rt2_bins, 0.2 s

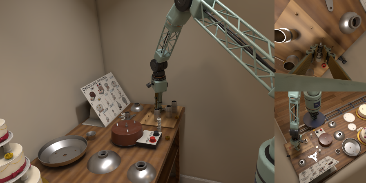R 688 -614 41, 9 -15 -98, 54 -82 17, 22. Camera 286 708 665, 37 -87 -33, -93 -36 -7

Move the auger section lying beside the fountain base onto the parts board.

0 128 128 128 128 128 128 240
